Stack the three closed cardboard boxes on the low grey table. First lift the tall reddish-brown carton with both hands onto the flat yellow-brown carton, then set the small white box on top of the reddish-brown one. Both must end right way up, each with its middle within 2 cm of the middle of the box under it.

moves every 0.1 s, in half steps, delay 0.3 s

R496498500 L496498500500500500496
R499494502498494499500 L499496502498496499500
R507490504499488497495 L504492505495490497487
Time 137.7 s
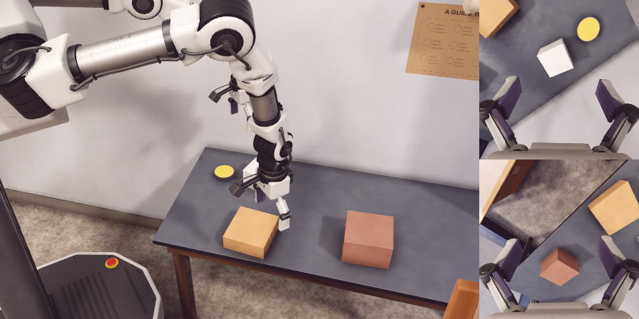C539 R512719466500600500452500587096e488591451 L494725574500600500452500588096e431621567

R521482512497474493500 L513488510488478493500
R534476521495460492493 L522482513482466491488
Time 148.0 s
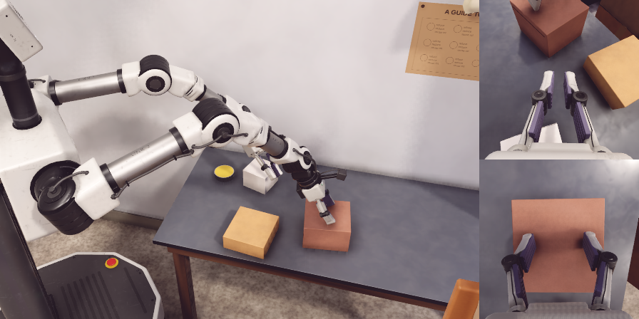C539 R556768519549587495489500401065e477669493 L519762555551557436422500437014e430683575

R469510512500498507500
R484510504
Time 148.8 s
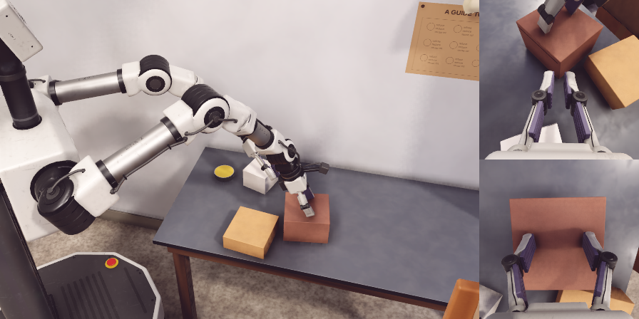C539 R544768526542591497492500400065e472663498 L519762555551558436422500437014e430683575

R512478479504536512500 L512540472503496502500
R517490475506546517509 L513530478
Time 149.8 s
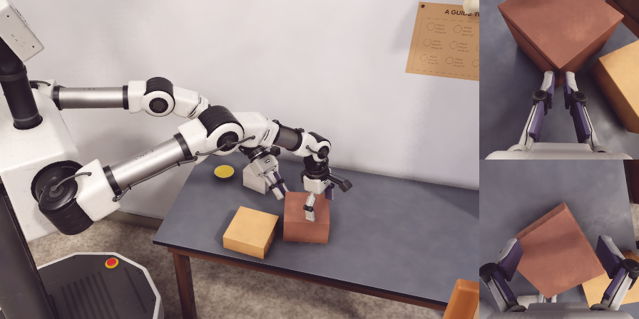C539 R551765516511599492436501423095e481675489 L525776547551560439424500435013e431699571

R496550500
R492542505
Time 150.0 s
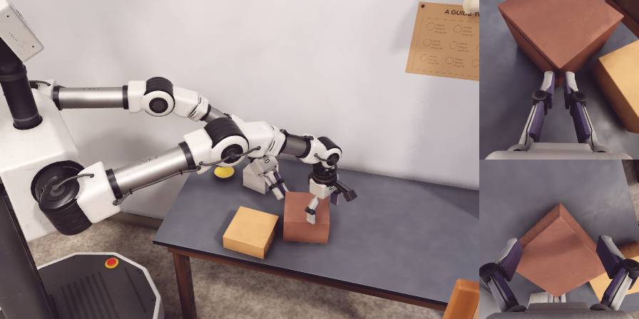C539 R553767514503600498427500432095e484681486 L524776547551560439424500435013e431699571

R489526507
R485514510
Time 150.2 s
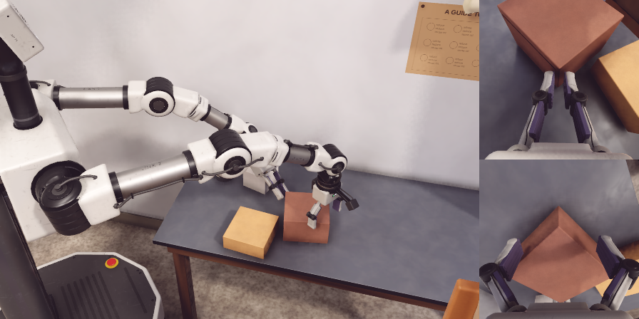C539 R553770513500600499424499435095e485688485 L525776547551560439424500435013e431699571

R485502514
R484498516
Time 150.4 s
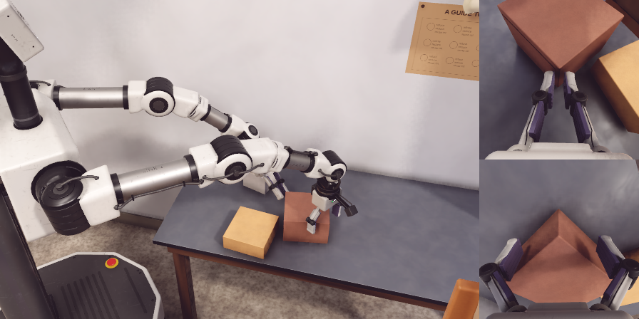C539 R553776513500600500424500435095e485692485 L524776547551560439424500435013e431699571

R485496514
R483498513
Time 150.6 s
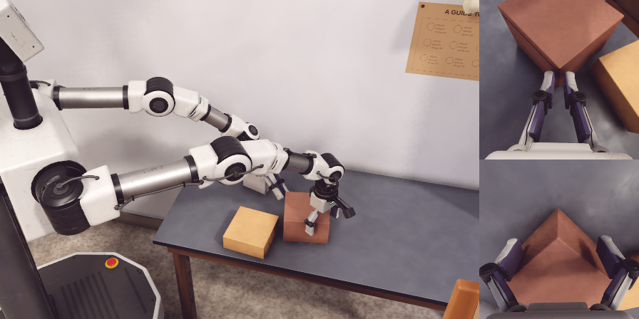C539 R552778514500600500424500435095e485692486 L525776547551560439424500435013e431699571

R483498513
hold
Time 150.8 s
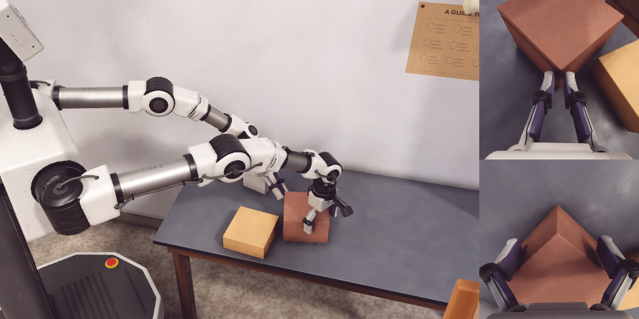C539 R551778516500600500424500435095e484691487 L524776547551560439424500436013e431699571

R486498508
hold
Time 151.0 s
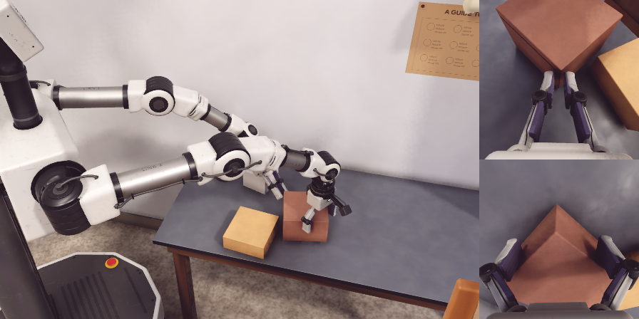C539 R550778516501600500423500436096e484690487 L524776547551560439423500436013e431698571

hold
R487494506 L503492490
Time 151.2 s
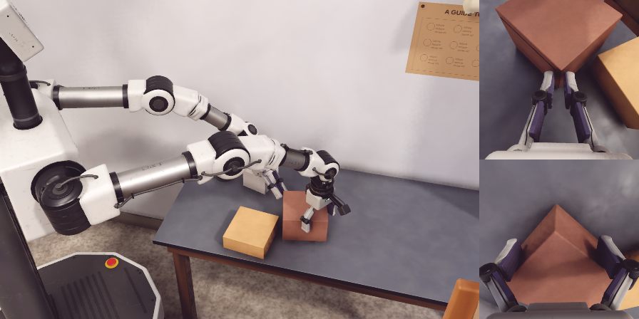C539 R550778517501600500423500436096e484690488 L524776548551561439423500436013e431698571

R487482506e500496504 L503482490e498500496
R489466507e500480504 L503464490e499484497
R489450507e500466504 L502450492e499470497
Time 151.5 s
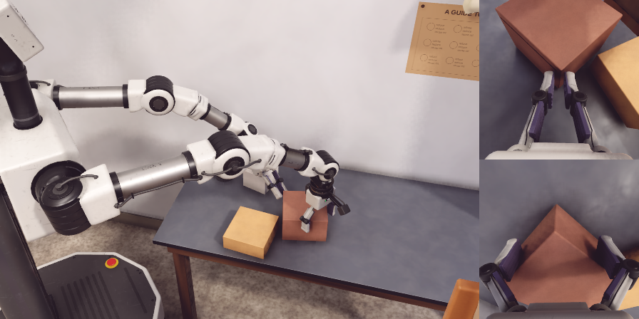C539 R550778517501600500423500436096e484690488 L524776548551561439423500436013e431698571

R487440506e498458503 L502440492e501462498
R489446507e498462503 L502446492e500466496
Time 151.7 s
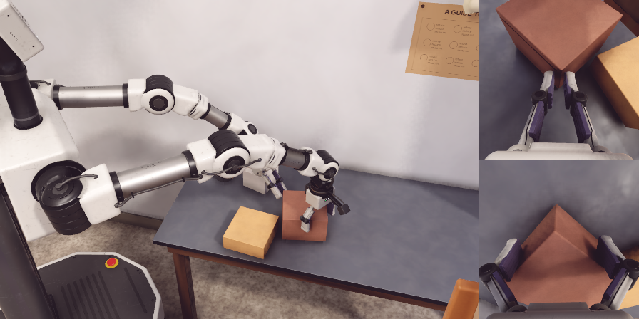C539 R550777517500600500423500436096e484688488 L524775548551561439423499436013e431696571

R489458507e500472504 L503458490e499478497
R490458505e500472504 L503458490e499476497
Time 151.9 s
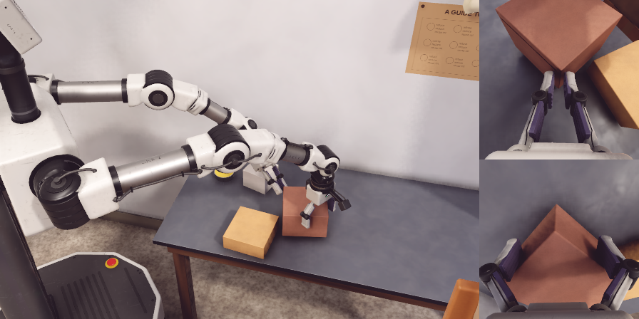C539 R550774517501600500423500436096e484684488 L524771548551561439423500436013e431692571

R487452506e500466504 L503452490e499470497
R487452506e500468504 L502452492e499474497
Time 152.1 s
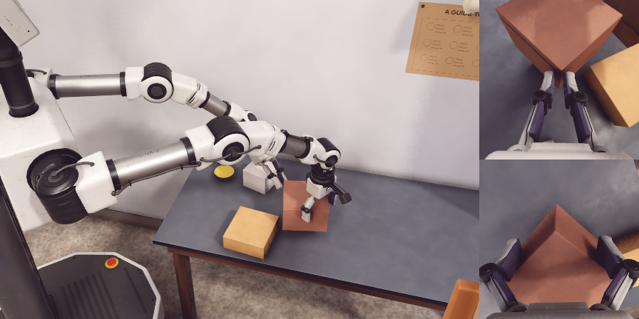C539 R550767517501600500423501436096e484678488 L523764548551561439423500436013e431686571

R487460506e500476504 L502460492e498480499
R489472507e500486504 L505472491e498494499
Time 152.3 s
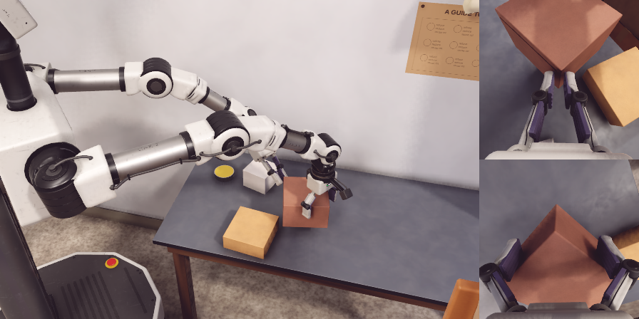C539 R550764517501600500423500436096e484674488 L523761548551561439423500436013e431682571

hold
hold
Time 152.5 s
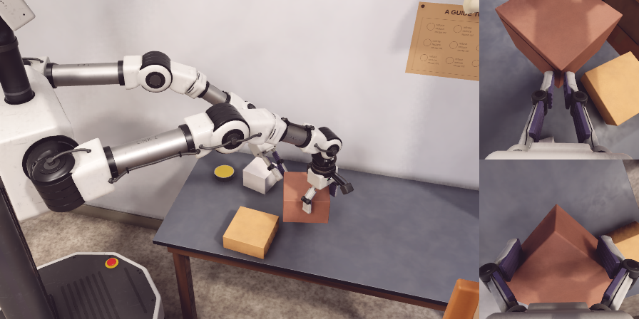C539 R550758517501600500423500436096e484669488 L523755548551561439423500436013e431677571

hold
R487496506
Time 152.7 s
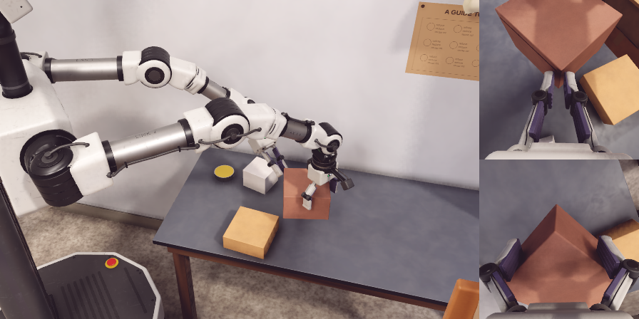C539 R550755517501600500423500436096e484666488 L524752548551561439423500436013e431674571

hold
hold
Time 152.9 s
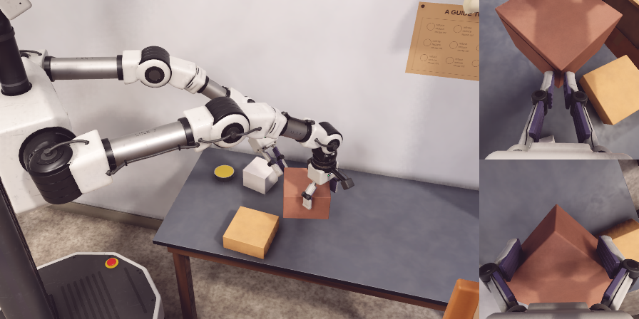C539 R550755517501600500423500436096e484666488 L524752548551561439423500436013e431674571

R473500502501500503500 L490498489499500497500
R455502497501502503500 L475502487499504497500
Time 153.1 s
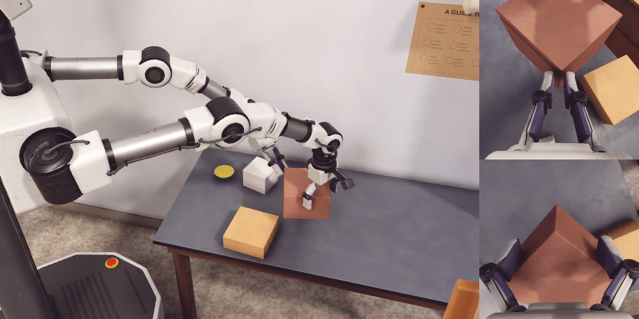C539 R550755517501600500423500436096e484666488 L524752548551561439423500436013e431674571

R433504490500506500500 L458506484499510497500
R419506487500510500500 L448508483500512500500
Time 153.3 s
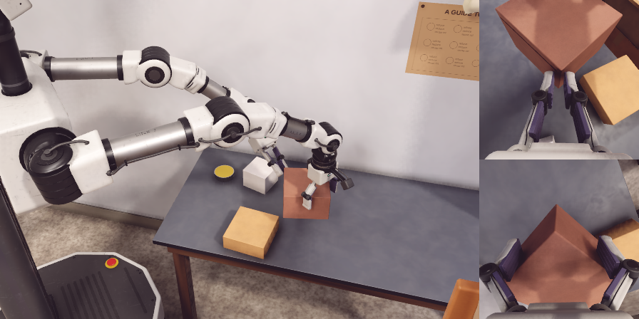C539 R550755517501600500423500436096e484666488 L524752548551561439423500436013e431674571

R413508485501510503500 L443510482500514500500
R416508485501510503500 L446510482500514500500
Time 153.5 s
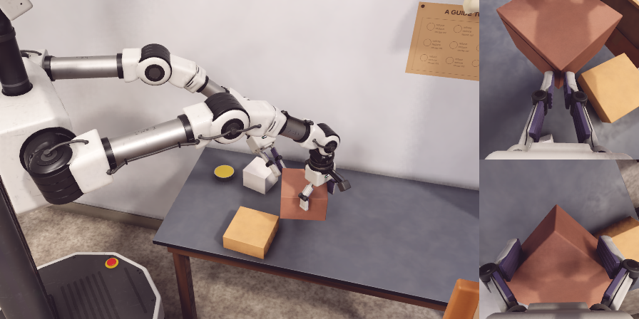C539 R548756517500600500422500438096e483661488 L522753547550560438423500437013e431672571

R419510484501510503500 L449512481498512499500
R420510485501510503500 L451510480499512497500
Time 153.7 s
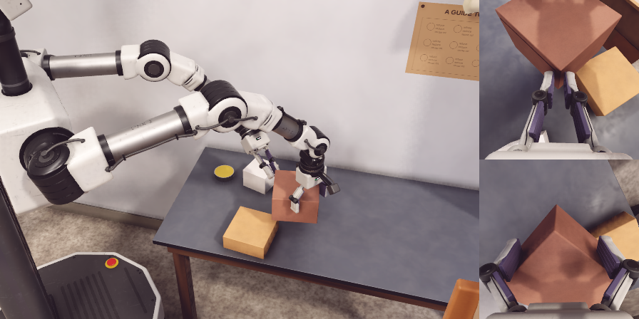C539 R539757514501600500418501442096e482653488 L515754546547560436419500441013e431668571

R427508486501508503500 L453510481500512500500
R430506488501508503500 L457510482500512500500
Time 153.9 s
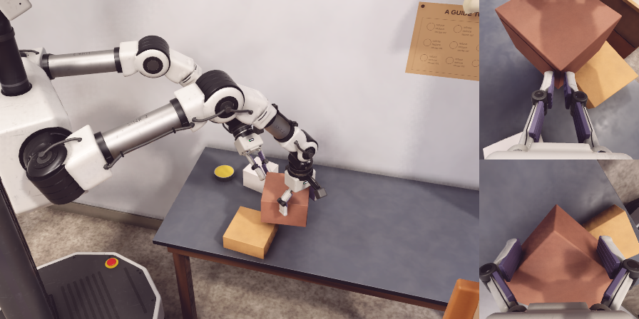C539 R532758512501600500416501446096e481647488 L509755546543561433416500445013e431666571

R434506489501506503500 L460510481500510500500
R438506491499506502500 L462510482499510497500
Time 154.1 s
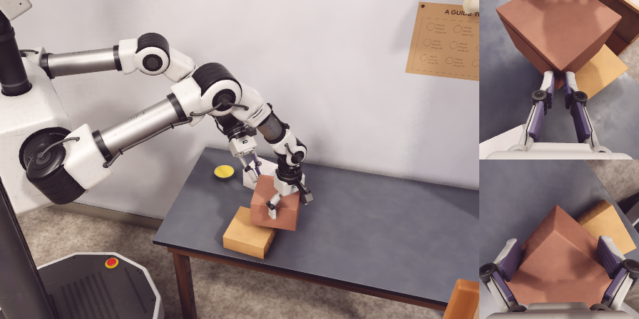C539 R525759510501600500413501451096e479643488 L504756545541560431414500449013e431664571

R438506491499506502500 L462508482498510499500
R441506493501506503500 L465510481498510499500
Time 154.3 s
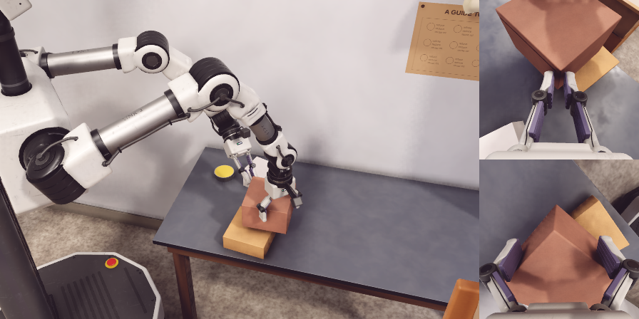C539 R518761508501600500411501454096e478640488 L499757544537560430412500453013e431662571

R456510495501504503500 L475512483500506500500
R469512498 L486516485501504498500
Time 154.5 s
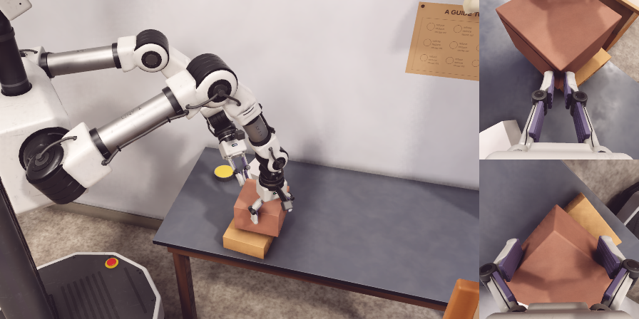C539 R513762507501600500410501457096e477638488 L495759543535560428410500456013e431661571

R483512501499498502500 L497516486
R491510504 L502514489
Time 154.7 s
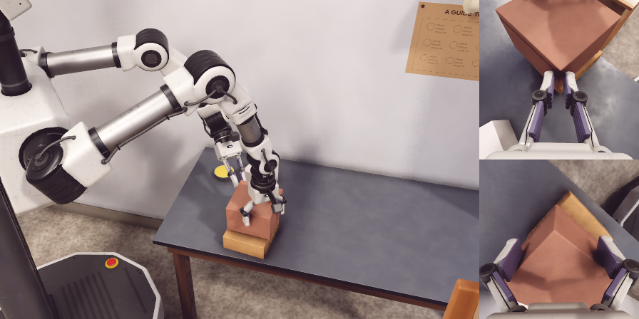C539 R507763506501600500408501461096e476637489 L490759542532560427408500460013e430661571

R492506505
hold
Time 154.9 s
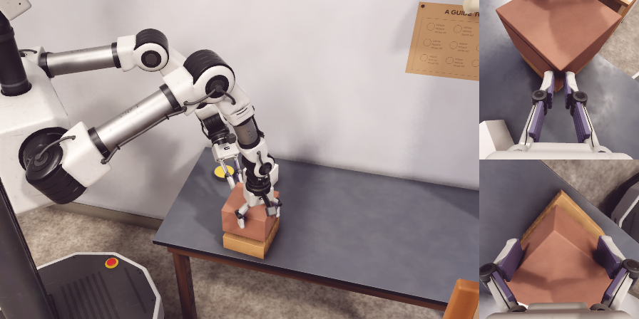C539 R504764505501600500407501462096e476637489 L488761542531561427408500461013e431661571

hold
R495496501 L504500489498498499507
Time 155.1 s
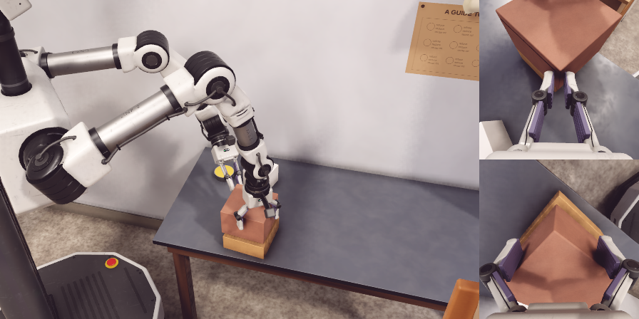C539 R504766505500600500407500463096e476638490 L488763542530561426408500462013e431663571

R498496496
R503488488
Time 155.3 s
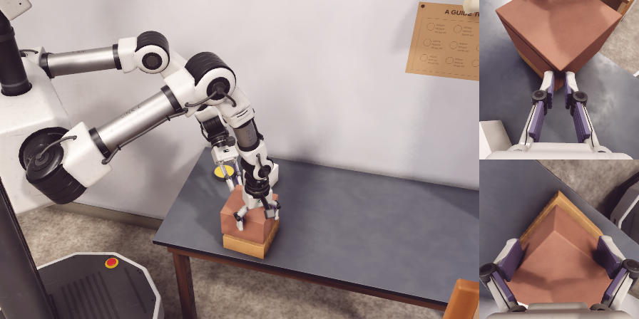C539 R504766505500600500407500462096e476639490 L488763542530561427408500462013e431663571

R508476479 L500498496
R509454477 L494496506
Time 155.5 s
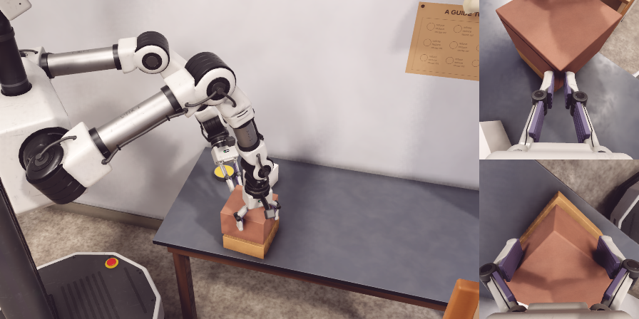C539 R504766504500600500407500462096e477639490 L488763541531560426408500462017e431663571

R506434490501502498500 L484494519500500500505
R503420518500510496500 L466486538
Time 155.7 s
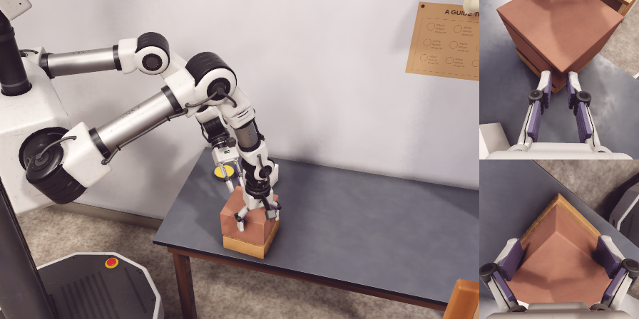C539 R505765503500600500408500462095e477638489 L489763540531560426408500461020e431663571

R499420548499518490500 L447480554500500500511
R498432578499524486500 L426476558
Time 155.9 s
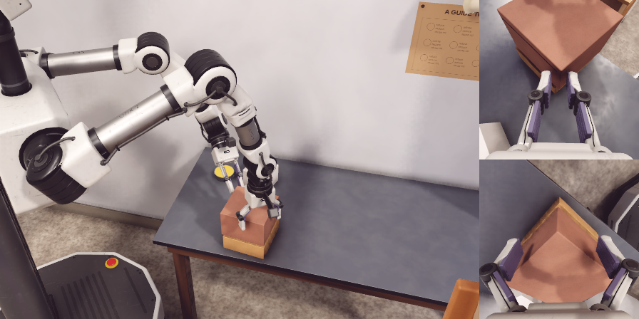C539 R506760501500600500408500461095e477635485 L488763541531560426408500461023e431663571

R498450597501526482500 L413476553500500500518
R500470609506528483500 L403476542
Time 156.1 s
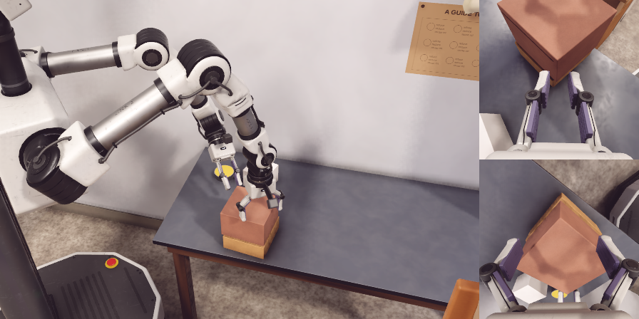C539 R506751503502600501406502466095e474628484 L484762546531560426408500461029e430661573

R498486613509528485500 L398478534500502500524
R498500616514530488500 L397478532
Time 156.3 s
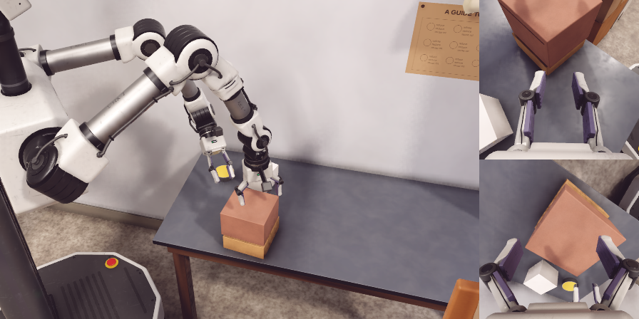C539 R506745512508600500404508474095e468623491 L476759552532560426408500461040e429656578

R497512617519532488500 L394478532499502502524
R497522617523534493500 L397480532
